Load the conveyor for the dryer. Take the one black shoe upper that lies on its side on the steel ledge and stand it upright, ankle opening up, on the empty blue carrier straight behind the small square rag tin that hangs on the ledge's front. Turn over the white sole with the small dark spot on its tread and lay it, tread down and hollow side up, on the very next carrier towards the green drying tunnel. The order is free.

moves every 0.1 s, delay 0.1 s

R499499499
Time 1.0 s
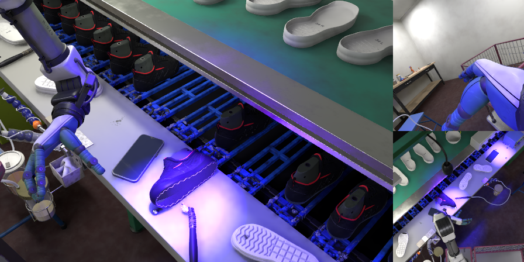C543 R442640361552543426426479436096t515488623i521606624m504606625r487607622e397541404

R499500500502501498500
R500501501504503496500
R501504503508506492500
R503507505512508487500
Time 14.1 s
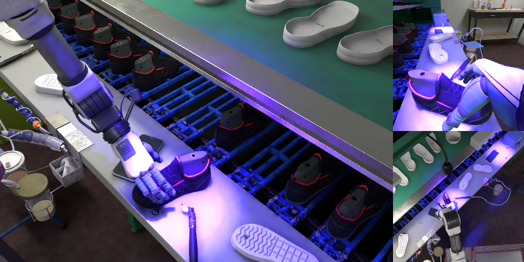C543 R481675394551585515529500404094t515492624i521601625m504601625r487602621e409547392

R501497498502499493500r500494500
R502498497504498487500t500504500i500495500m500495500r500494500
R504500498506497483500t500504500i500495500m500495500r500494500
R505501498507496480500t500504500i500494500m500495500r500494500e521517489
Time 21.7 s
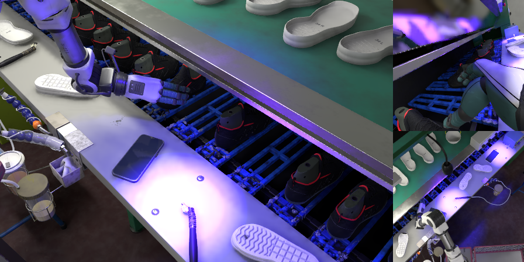C543 R485665464564555554574476437084t515497624i521596626m504596625r488597621e415561417

R519491454471493499500
R518493455471492499500
R518494454471491499500
R518496455472491499500e498492485
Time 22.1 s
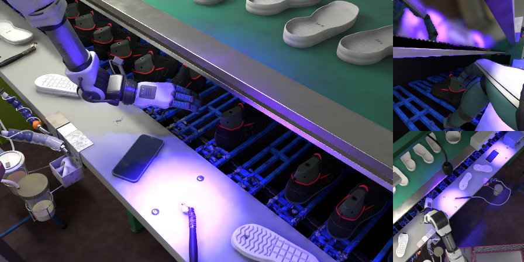C543 R493663445559573534580453461084t515497624i521596626m504596625r488597621e411554411

R517498455472491499500e501495485
R517500454472490500500
R517501455472489500500
R517503454472489500500
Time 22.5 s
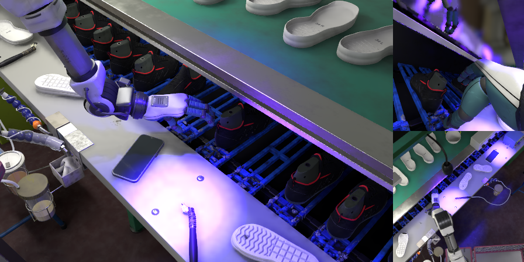C543 R500664425556582510583444494084t515497624i521596626m504596625r488597621e410551405

R516505455473489500500
R516507454473488500500
R516507455473488499500
R515509454473488499500
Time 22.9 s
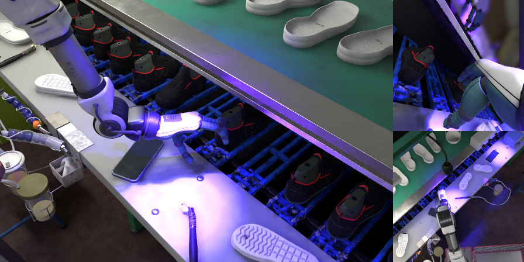C543 R507667406556582487581449530084t515497624i521596626m504596625r488597621e413552402

R515509454473487499500
R514510453473487499500e516513488
R514510454473487499500
R513510453474486499500
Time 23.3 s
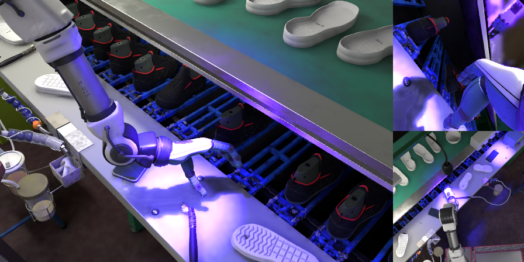C543 R514671386562572467571467562084t515497624i521596626m504596625r488597621e418557398

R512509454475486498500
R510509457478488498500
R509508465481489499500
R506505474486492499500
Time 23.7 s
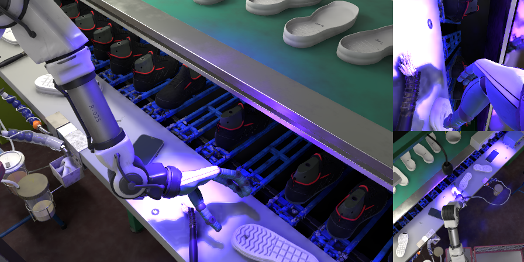C543 R519675368570557458557490581084t515497624i521596626m504596625r488597621e425564394

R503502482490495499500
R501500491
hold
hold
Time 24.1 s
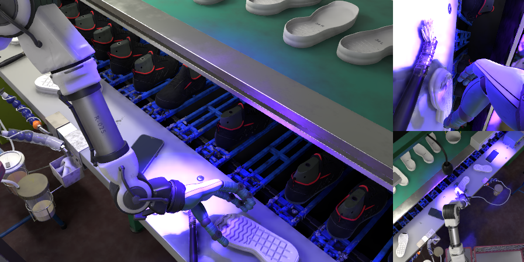C543 R521676362573552456552500586084t515497624i521596626m504596625r488597621e428567392

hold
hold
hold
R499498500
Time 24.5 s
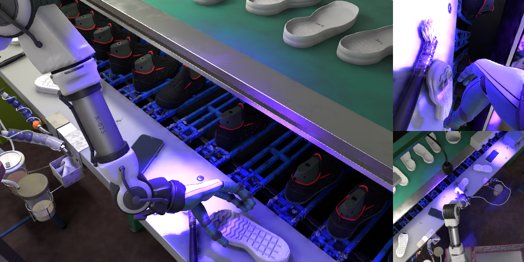C543 R521676362573552456552500585084t515497624i521596626m504596625r488597621e428567392

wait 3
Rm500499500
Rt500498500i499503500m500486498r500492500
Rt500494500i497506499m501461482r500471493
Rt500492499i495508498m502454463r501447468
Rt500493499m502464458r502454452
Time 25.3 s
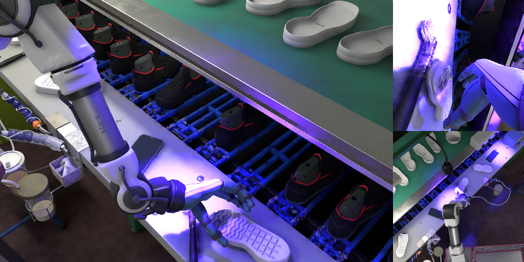C543 R521676362573552456552500585079t515495624i520599625m504578621r488585620e428567392

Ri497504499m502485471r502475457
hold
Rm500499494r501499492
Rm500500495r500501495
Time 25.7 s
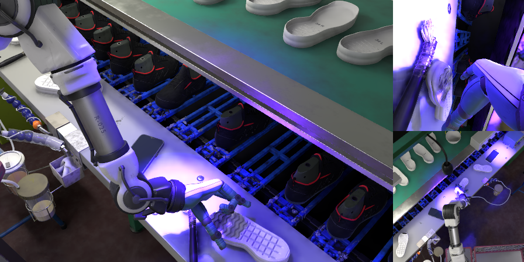C543 R521676362573552456552500585072t515488623i515606624m506544579r490540571e428567392

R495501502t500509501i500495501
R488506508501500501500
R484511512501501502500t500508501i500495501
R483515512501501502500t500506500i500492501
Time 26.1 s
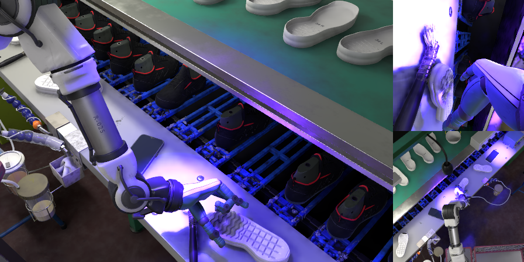C543 R519678363573552456552500585063t515495624i515602625m506544575r490541566e428567393

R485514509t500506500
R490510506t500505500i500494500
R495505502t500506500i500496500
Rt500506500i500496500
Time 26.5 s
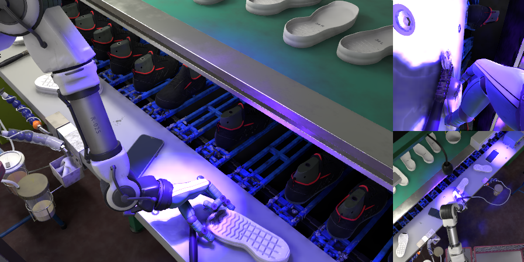C543 R513684368571554456553500585052t515502624i515593626m506544575r490541566e429569396

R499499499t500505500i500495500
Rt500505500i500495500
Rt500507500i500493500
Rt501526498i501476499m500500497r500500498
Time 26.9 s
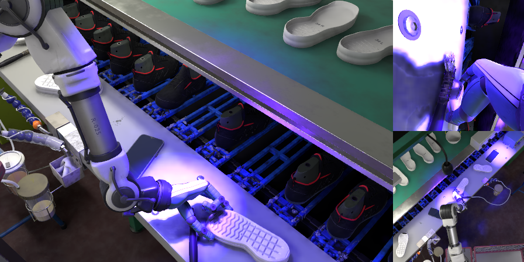C543 R513684368572554456553500585045t515506624i515589625m506544575r490541566e429570397

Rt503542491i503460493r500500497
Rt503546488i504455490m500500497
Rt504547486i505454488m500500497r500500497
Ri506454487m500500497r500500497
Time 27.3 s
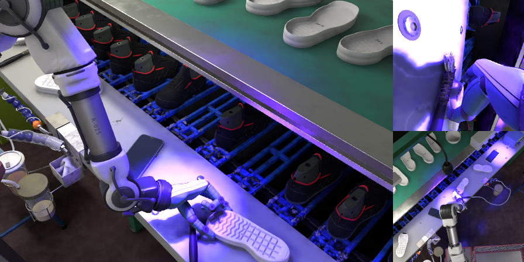C543 R513684368571554456553500585037t515512624i513585625m506544571r490541563e429570397

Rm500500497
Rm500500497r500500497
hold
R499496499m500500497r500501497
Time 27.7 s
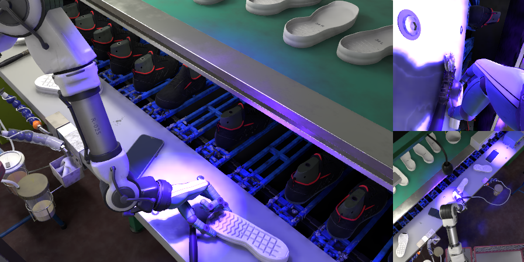C543 R513684368571554456553500585032t515516624i516583625m506544567r490541560e429570397

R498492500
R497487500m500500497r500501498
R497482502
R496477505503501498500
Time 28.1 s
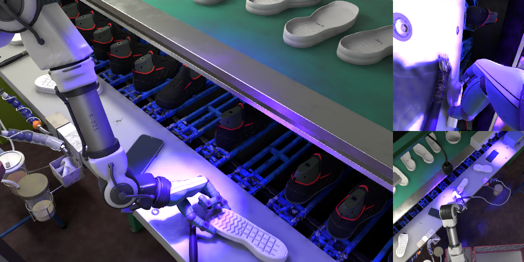C543 R512681368571554455553500585031t514517624i516582625m506544564r490542557e428568397

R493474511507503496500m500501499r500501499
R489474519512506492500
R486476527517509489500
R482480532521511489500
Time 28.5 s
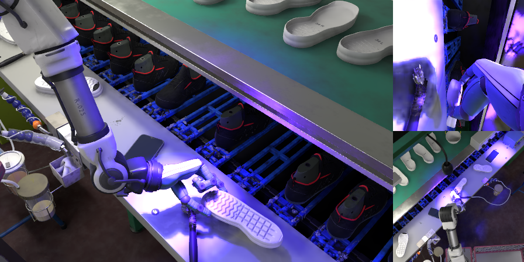C543 R509672375573554458557486581031t514517624i516582625m506545563r490543556e422561398

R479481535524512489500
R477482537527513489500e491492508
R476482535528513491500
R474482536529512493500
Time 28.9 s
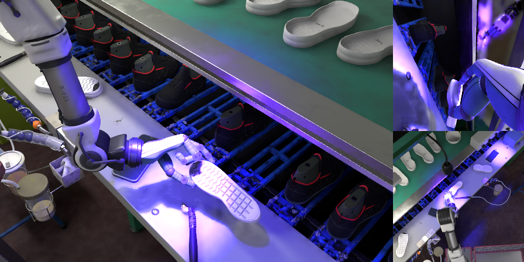C543 R501665390574556464565451558031t514517624i516581625m506545563r490543556e418557401

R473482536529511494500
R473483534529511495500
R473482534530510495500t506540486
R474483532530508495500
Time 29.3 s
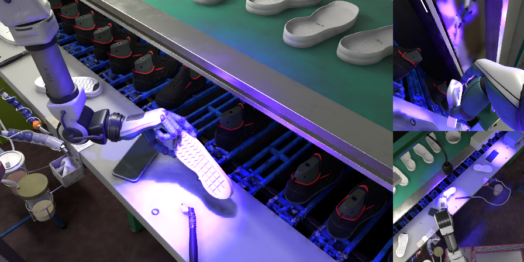C543 R491658405574563477567429522031t515517624i516581625m506545563r490543556e412553405

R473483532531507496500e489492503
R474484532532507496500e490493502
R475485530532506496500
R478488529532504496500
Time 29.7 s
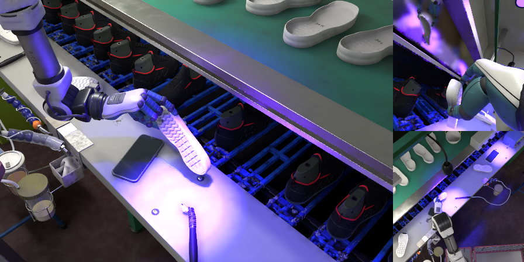C543 R480652419577564498562424481031t517517624i516582625m506545563r490543556e406549407

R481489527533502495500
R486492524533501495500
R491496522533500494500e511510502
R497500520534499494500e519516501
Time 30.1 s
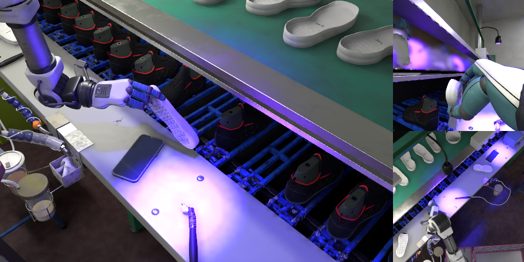C543 R473648432581553524556438446031t517517624i516582625m506545563r490543556e405548409

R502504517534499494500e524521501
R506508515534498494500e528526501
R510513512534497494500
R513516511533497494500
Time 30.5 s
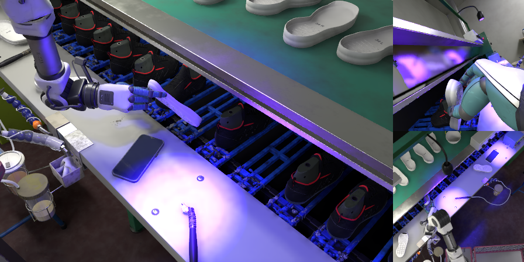C543 R475650440585529545553465423031t517517624i516582625m506545563r490543556e414556409

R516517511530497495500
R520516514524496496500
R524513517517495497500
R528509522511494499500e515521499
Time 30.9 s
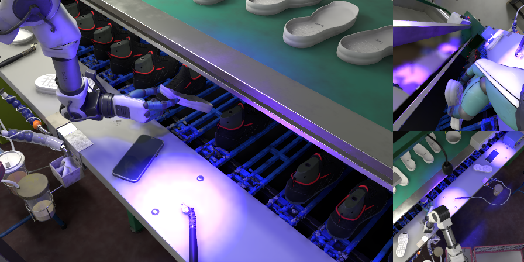C543 R483656446583503555555493417031t516517624i516582625m506545563r490543556e425569409

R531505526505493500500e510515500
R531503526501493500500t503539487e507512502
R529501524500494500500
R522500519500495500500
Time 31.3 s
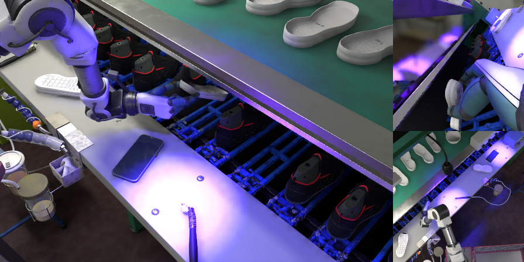C543 R496659457578498563563498422031t516517624i516581625m506545563r490543556e430576409

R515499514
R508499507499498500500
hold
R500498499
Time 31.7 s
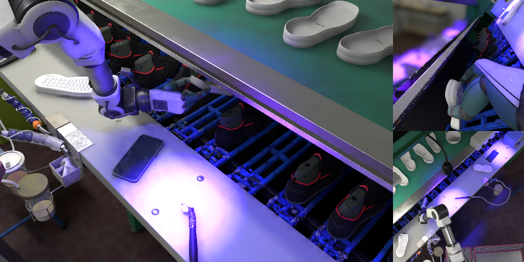C543 R502660462575499566566498425031t516517624i516582625m506545563r490543556e431579410

hold
hold
R499500499t504534490i503464490
R499503500t503530492i502468492
R500508500500500501500t503527494i502471494
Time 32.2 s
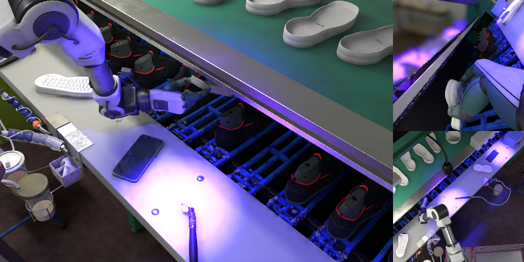C543 R502660462575499566566498425031t516517624i516581625m506545563r490543556e431579410

R501512500500500502500t502525494i503473495
R500515498498500504500t502525495i504475496
R498516497495500506500t501524495i503476496
R495514495492500509500t501524495i503477496
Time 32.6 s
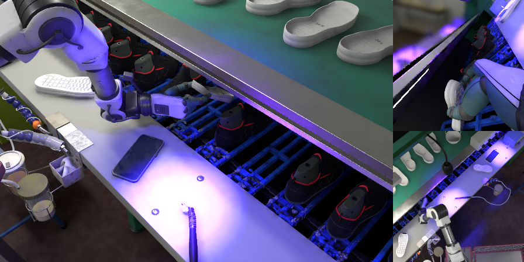C543 R502666462575502566566499425033t516515624i514582625m506545563r490543556e432582411

R493512494490500512500t501524495
R493511493488499514500i503478497
R494511494488499514500t501523496
R494512495488500513500t500523496
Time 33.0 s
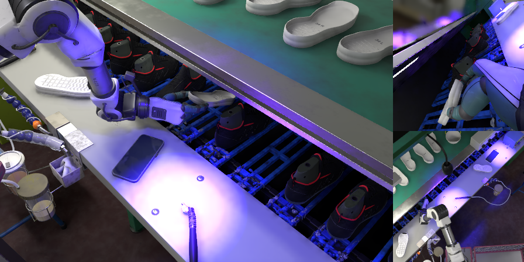C543 R500673460573522565566499425034t516514624i515583625m506545563r490543556e430578410

R495512495488500514500
R496513496487500514500t500523496e494490498
R497513496488499514500i502478497e495492499
R497513497489499512500e496495503
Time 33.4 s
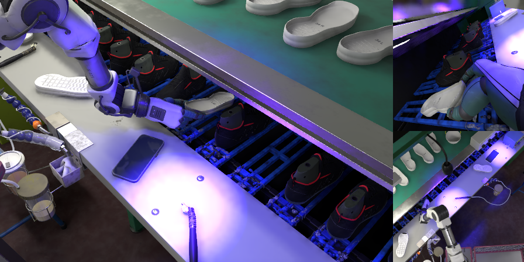C543 R498679458566546559567499426035t516514624i515583625m506545563r490543556e428573410

R498512498490499511500
R498510499493500508500
R498509499495500506500
R499506499
